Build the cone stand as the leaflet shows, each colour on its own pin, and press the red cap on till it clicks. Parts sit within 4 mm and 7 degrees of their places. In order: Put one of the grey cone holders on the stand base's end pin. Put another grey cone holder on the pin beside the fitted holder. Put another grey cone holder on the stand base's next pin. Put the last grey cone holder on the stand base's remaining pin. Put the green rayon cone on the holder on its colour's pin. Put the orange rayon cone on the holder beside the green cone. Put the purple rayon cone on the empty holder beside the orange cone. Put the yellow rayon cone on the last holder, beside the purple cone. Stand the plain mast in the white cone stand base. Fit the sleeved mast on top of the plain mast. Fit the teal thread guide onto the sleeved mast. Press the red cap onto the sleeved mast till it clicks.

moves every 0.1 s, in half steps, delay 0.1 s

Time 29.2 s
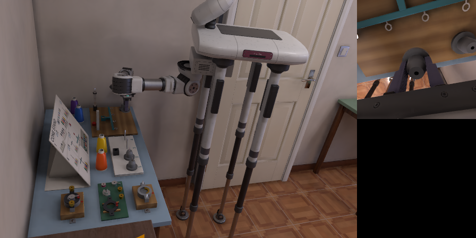C529 R446729675499600501472499596033e454649586

R520482393e581480406
R520482393e590478410
R520484393e598478418
R518484394e604482426
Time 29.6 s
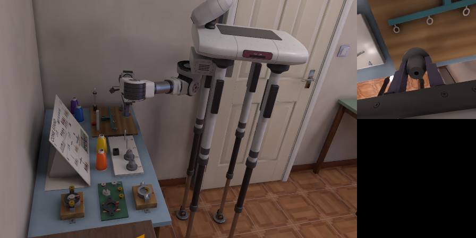C529 R450725652499600501472499596033e471645565

R518482394
R518482394
R520484393
R520484393
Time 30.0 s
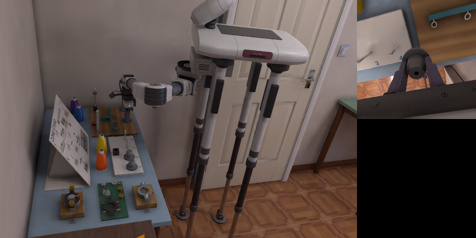C529 R454721628499600501472499596033e496641550

R519484396
R517490397
R516498404
R512518437
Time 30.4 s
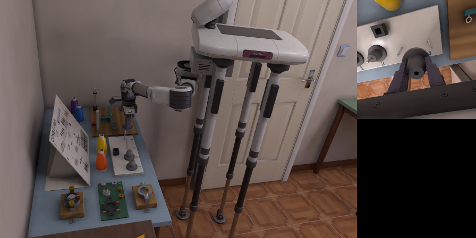C529 R458718605499600500472499596033e522639544

R505534473
R500526496
R500510500
hold
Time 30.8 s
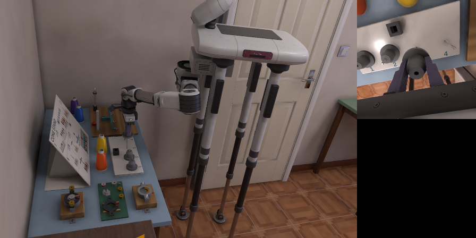C529 R459723597499600500472500596033e529641543

hold
R498508501
R497518504
R499522503
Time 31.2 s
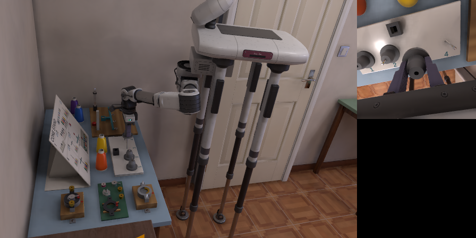C529 R459723597499600500472500596033e529642543

R500522500
R500522500
R500524500
R500524500
